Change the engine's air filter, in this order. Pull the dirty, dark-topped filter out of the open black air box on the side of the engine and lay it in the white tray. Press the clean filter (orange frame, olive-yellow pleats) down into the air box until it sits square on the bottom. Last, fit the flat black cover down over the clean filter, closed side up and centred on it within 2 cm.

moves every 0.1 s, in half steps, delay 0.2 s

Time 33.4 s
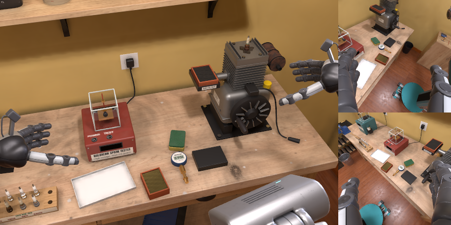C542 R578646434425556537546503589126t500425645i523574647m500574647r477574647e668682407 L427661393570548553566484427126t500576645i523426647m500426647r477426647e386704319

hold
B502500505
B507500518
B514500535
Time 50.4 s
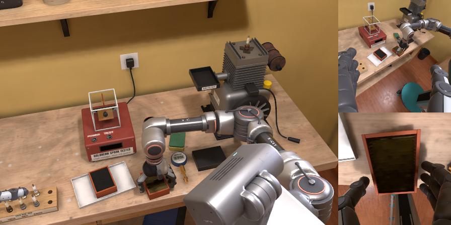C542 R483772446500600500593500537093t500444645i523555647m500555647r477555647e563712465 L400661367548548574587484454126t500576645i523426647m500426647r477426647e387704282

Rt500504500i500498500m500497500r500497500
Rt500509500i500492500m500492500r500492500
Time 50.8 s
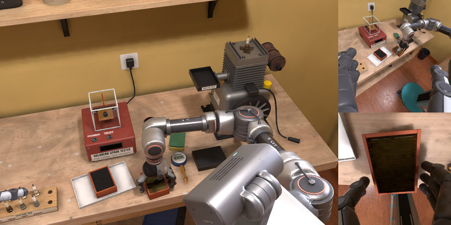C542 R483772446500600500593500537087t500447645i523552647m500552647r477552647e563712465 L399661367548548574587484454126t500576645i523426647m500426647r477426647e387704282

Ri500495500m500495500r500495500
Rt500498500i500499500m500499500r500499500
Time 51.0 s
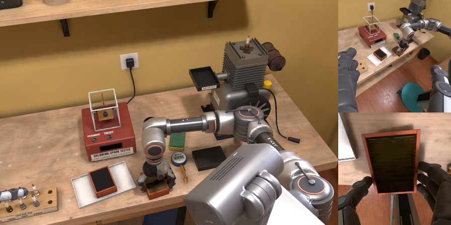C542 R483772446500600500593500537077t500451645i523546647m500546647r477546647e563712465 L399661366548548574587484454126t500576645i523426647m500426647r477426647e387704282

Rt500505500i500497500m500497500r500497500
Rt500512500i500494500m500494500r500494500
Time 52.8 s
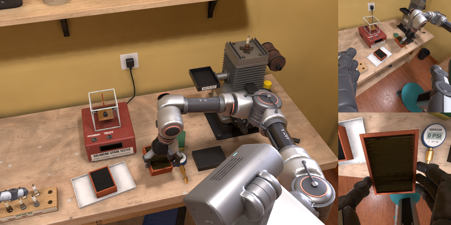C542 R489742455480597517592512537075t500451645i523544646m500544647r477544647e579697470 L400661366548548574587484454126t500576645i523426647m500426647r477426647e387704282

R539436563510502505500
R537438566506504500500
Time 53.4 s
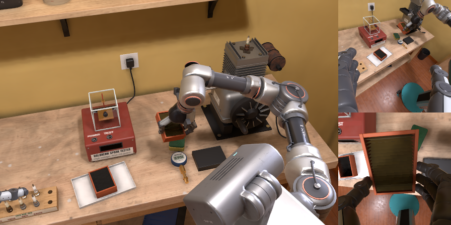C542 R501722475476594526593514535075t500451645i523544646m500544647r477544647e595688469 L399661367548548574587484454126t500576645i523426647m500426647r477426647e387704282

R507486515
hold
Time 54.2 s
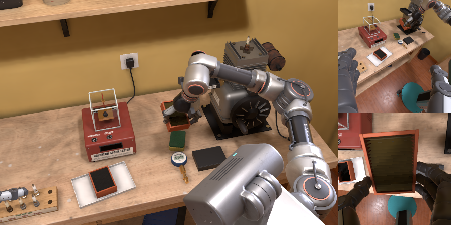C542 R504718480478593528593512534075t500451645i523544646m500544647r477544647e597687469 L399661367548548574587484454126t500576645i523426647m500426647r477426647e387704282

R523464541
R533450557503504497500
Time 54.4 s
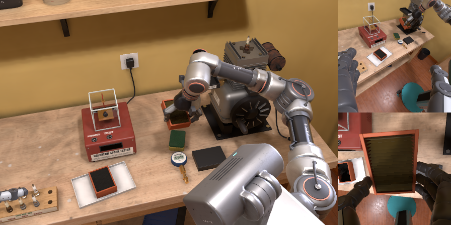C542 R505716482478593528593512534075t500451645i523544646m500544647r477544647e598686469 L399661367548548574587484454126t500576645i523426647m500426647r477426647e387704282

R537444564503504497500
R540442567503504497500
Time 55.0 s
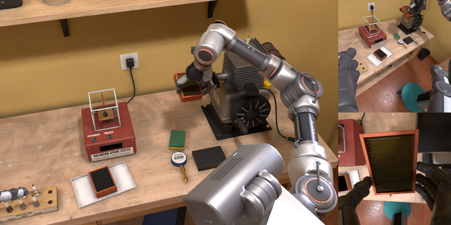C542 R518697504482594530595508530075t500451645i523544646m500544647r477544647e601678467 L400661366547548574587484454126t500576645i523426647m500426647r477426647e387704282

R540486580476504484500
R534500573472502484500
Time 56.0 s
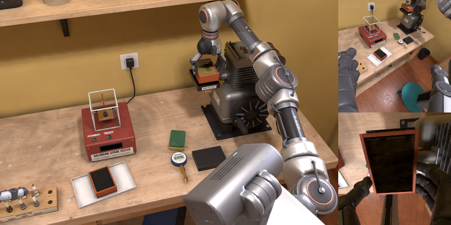C542 R533701529500600500597500525075t500451645i523544646m500544647r477544647e580671467 L400661367548548574587484454126t500576645i523426647m500426647r477426647e387704282

hold
hold
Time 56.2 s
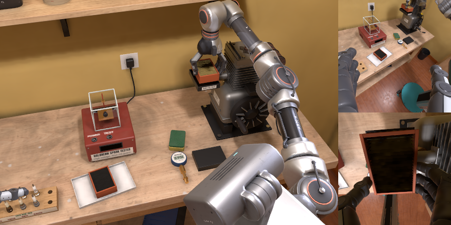C542 R532701529500600501597500525075t500451645i523544646m500544647r477544647e580671467 L399661366548548574587484454126t500576645i523426647m500426647r477426647e387704282

R500502500
R499506498497502499500
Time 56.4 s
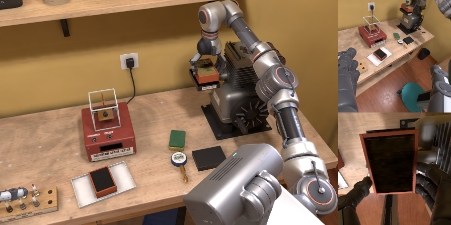C542 R532701529500600501597500525075t500451645i523544646m500544647r477544647e580671467 L399661367548548574587484454126t500576645i523426647m500426647r477426647e387704282

R499510498
R498512501
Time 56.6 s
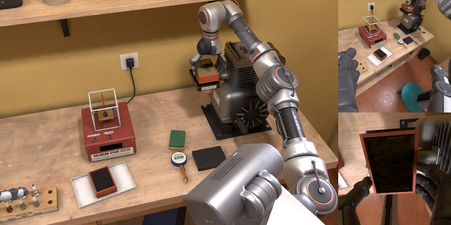C542 R532701529501600500597500525075t500451645i523544646m500544647r477544647e580672467 L400661366548548574587484454126t500576645i523426647m500426647r477426647e387704282

R500512500
R500510500
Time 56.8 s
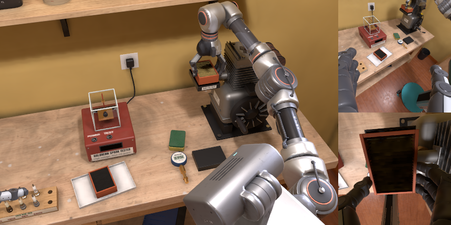C542 R532703529501600500597499525075t500451645i523544646m500544647r477544647e580672467 L399661366548548574587484454126t500576645i523426647m500426647r477426647e387704282

R500510500
R500510500
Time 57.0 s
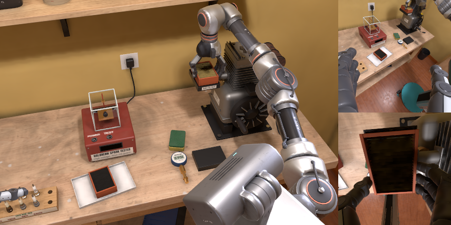C542 R532704529501600500597499525075t500451645i523544646m500544647r477544647e580673467 L399661367548548574587484454126t500576645i523426647m500426647r477426647e387704282

R500510500
R500512500
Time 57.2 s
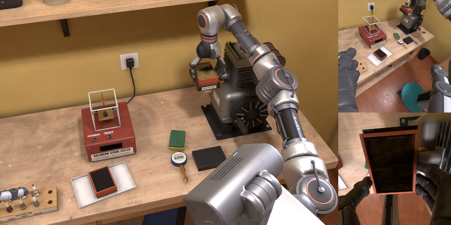C542 R532705529501600500597499525075t500451645i523544646m500544647r477544647e581674468 L400661366548548574587484454126t500576645i523426647m500426647r477426647e387704282

R500512500
R500510500
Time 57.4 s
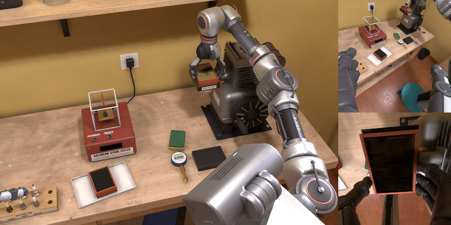C542 R532706529501600500597499525075t500451645i523544646m500544647r477544647e581675468 L399661366548548574587484454126t500576645i523426647m500426647r477426647e387704282

R500510500
R500508500
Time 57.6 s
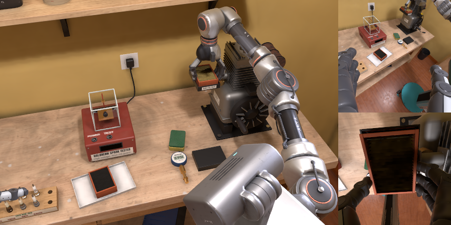C542 R532708529501600500597499525075t500451645i523544646m500544647r477544647e582675468 L400661367548548574587484454126t500576645i523426647m500426647r477426647e387704282

R500508500
hold
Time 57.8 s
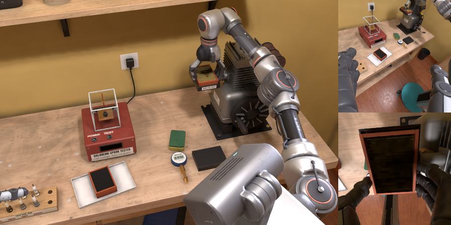C542 R532708529500600500597500525075t500451645i523544646m500544647r477544647e582676468 L400661366548548574587484454126t500576645i523426647m500426647r477426647e387704282

hold
R501502502
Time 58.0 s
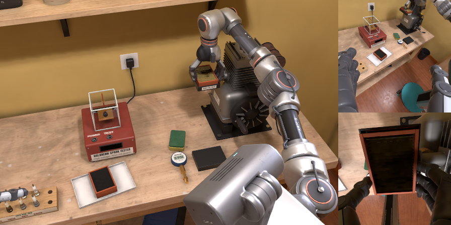C542 R532708528500600500597500525075t500451645i523544646m500544647r477544647e582676468 L399661366548548574587484454126t500576645i523426647m500426647r477426647e387704282

hold
hold
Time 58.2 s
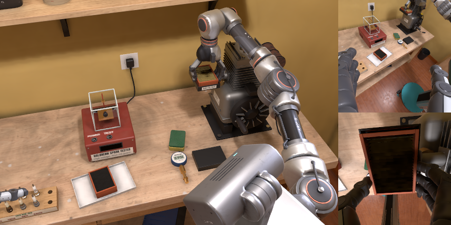C542 R532708529500600500597500525075t500451645i523544646m500544647r477544647e582676468 L399661366548548574587484454126t500576645i523426647m500426647r477426647e387704282

R500502500
hold
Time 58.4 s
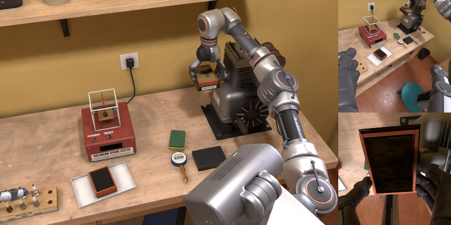C542 R532708529500600500597500525075t500451645i523544646m500544647r477544647e582676468 L399661366548548574587484454126t500576645i523426647m500426647r477426647e387704282

hold
R500504500t500509500i500496500m500495500r500496500
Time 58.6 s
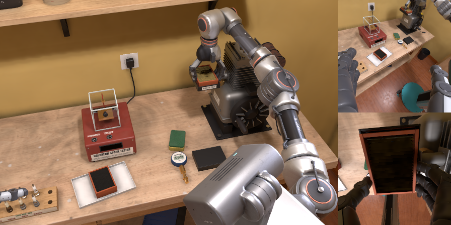C542 R532708529500600500597500525075t500451645i523544646m500544647r477544647e582676468 L399661366548548574587484454126t500576645i523426647m500426647r477426647e387704282

Rt500501500i500500501m500500501r500500501
Rt500499500i500501500m500501500r500501500
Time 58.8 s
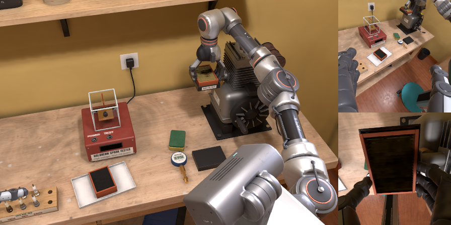C542 R532708529500600500597500525075t500451645i523544646m500544647r477544647e582676468 L399661366548548574587484454126t500576645i523426647m500426647r477426647e387704282

Rt500498500i500501500m500502500r500502500
R500502500t500498500i500502500m500502500r500502500
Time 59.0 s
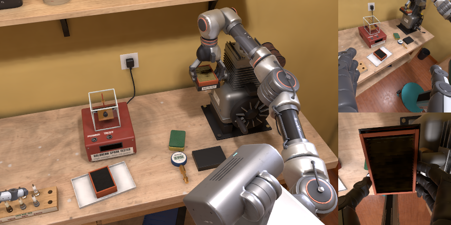C542 R532708528501600500597500525077t500450645i523545647m500545647r477545647e582676468 L399661366548548574587484454126t500576645i523426647m500426647r477426647e387704282

R501498502t500497500i500503500m500503500r500503500
R501482502t500492500i500511500m500512500r500509500
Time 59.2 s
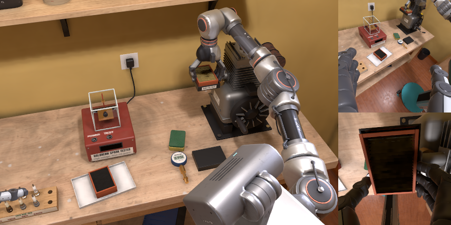C542 R532708528501600500597499525079t500449645i523545646m500545647r477546647e582676468 L399661366548548574587484454126t500576645i523426647m500426647r477426647e387704282

R499462498t500488500i500518499m500519499r500514499
R500444485508508506500t500489500i500515499m500516499r500514499
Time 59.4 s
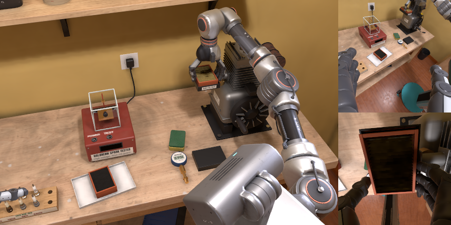C542 R532706529501600499597499525084t500446645i523548647m500548647r477549647e581675468 L399661367548548574587484454126t500576645i523426647m500426647r477426647e387704282

R500436475518520511500t500492500i500509500m500508500
R501454462528532516500t500496500r500505500e593496496
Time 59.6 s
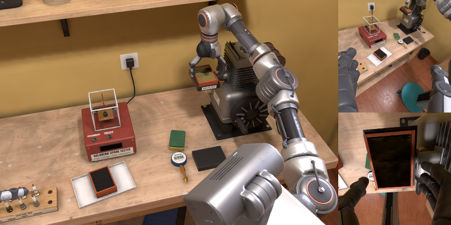C542 R532700528499600502598500522104t500439645i523560646m500561647r477558647e583672467 L399661367548548574587484454126t500576645i523426647m500426647r477426647e387704282

R498482448534542521500e611512492
R499512431529548525500
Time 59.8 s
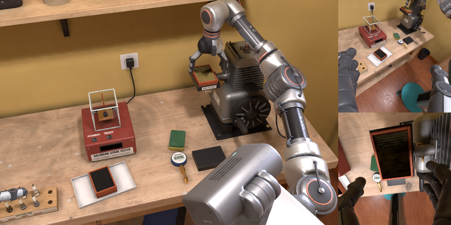C542 R532694522493598518600506506109t500436645i523563646m500563647r477563646e593671467 L399661366548548574587484454126t500576645i523426647m500426647r477426647e387704282

R498532421519552526500
R498550419505552523500
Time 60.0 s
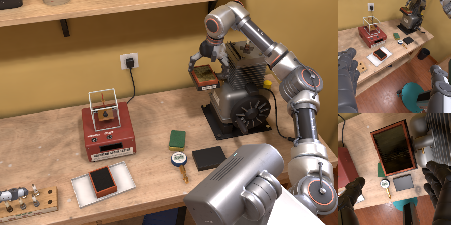C542 R531695517489596528599513493110t500436645i523563647m500563647r477563647e604674466 L400661366548548574587485454126t500576645i523426647m500426647r477426647e387704282

R497566423495550518500
R497578432489548512500
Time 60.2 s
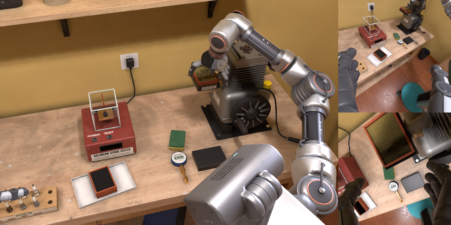C542 R531700508487593534594523474110t500435645i523563647m500563647r477563647e612678465 L400661366548548574587484454126t500576645i523426647m500426647r477426647e387704282

R500586439487548504500
R499592450486548496500
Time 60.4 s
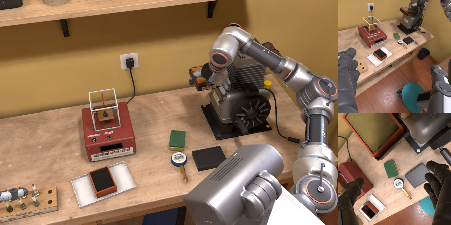C542 R531708500488593534586527456110t500435645i523563647m500563647r477563647e614682464 L400661366548548574587484454126t500576645i523426647m500426647r477426647e387704282

R496598461488548489500
R496600468487548485500
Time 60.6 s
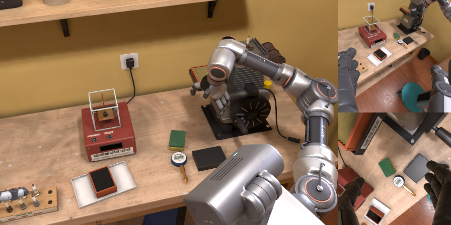C542 R531719494495595531576524440110t500435645i523563647m500563647r477563647e613685465 L400661366548548574587484454126t500576645i523426647m500426647r477426647e387704282

R497600471489548485500e456526512
R500600473488546483500 Le500500500
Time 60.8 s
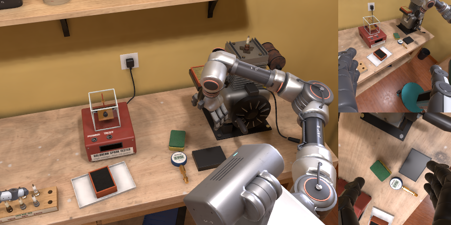C542 R531730490506596526565517426110t500435645i523563647m500563647r477563647e609688467 L399661366548548574587484454126t500576645i523426647m500426647r477426647e387704282

R500598475488546483500
R499596475489544485500e454530508
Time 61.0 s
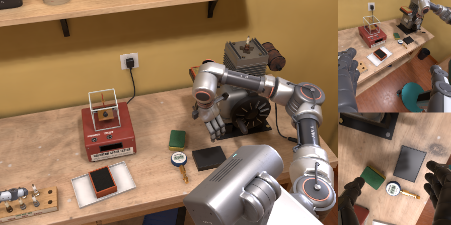C542 R531741487516597520551510414110t500435645i523563647m500563647r477563647e604691468 L399661367548548574587484454126t500576645i523426647m500426647r477426647e387704283

R500592479492538488500e464526505
R500570487496524493500
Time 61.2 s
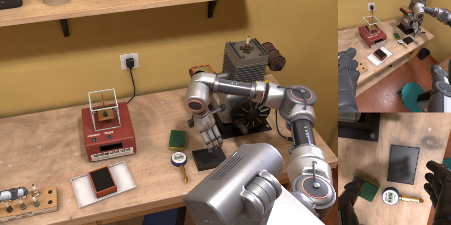C542 R531752484525596513536503407110t500435645i523563647m500563647r477563647e599695469 L400661366548548574587484454126t500576645i523426647m500426647r477426647e387704282

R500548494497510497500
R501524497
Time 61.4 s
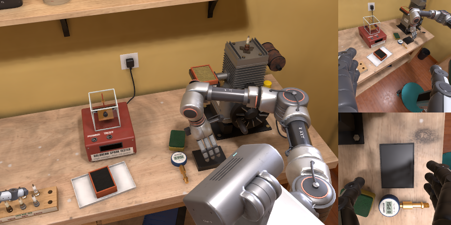C542 R531761482529595508526500403110t500435645i523563647m500563647r477563647e596697469 L399661367548548574587484454126t500576645i523426647m500426647r477426647e387704283

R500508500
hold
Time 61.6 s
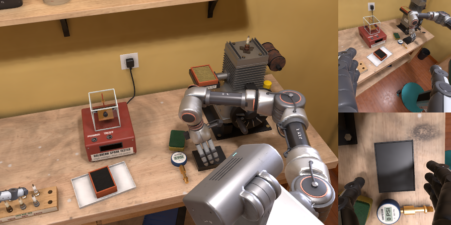C542 R531764482530595507525499403110t500435645i523563647m500563647r477563647e596699469 L400661367548548574587484454126t500576645i523426647m500426647r477426647e387704283

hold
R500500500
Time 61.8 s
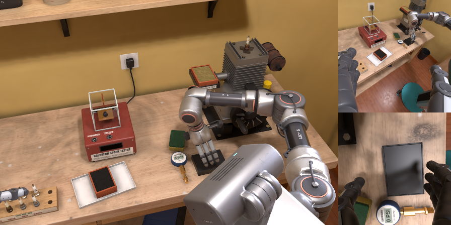C542 R531764482530595507525499403110t500435645i523563647m500563647r477563647e596699469 L400661366548548574587484454126t500576645i523426647m500426647r477426647e387704283

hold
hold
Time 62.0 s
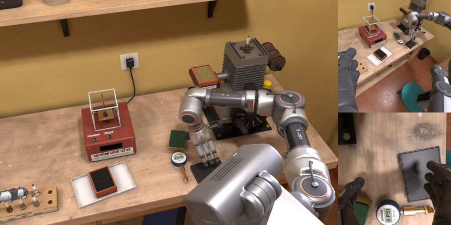C542 R531764482530595507525499403110t500435645i523563647m500563647r477563647e596699469 L399661366548548574587484454126t500576645i523426647m500426647r477426647e387704283

R500500485500498500500t500502500m500501500
R497500470500494500500t500506501i500497500m500498500r500497500
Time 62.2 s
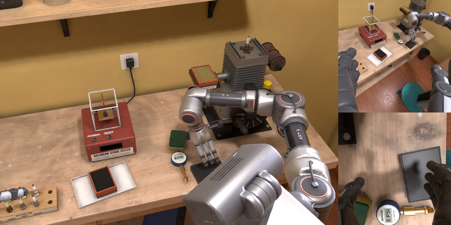C542 R531764482530595507525499403110t500435645i523563647m500563647r477563647e596699469 L400661367548548574587484454126t500576645i523426647m500426647r477426647e387704283

R495498451500490500500t500502500i500498500m500499500r500498500
R497500436500488500500t500504501
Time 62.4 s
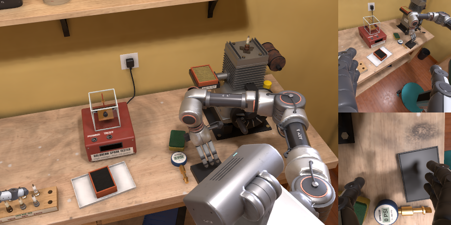C542 R531764479530595508527500404109t500437645i523563647m500563647r477563647e596699469 L399661367548548574587484454126t500576645i523426647m500426647r477426647e387704283

R503514436500488500500t500509501i500496501m500496501r500495501
R509528449500490500500t500500501i500499500m500499500r500499500
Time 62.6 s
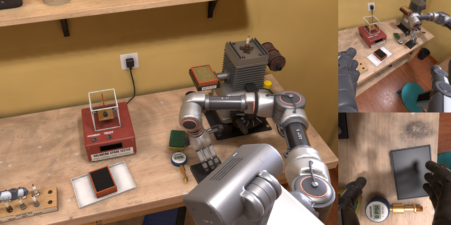C542 R530764472529595510532500405106t500438645i523562647m500562647r477561647e596700469 L399661367548548574587484454126t500576645i523426647m500426647r477426647e387704283

R511536474t500504501i500496501m500497501r500496501
R511542496t500495499i500501499m500501499r500502499
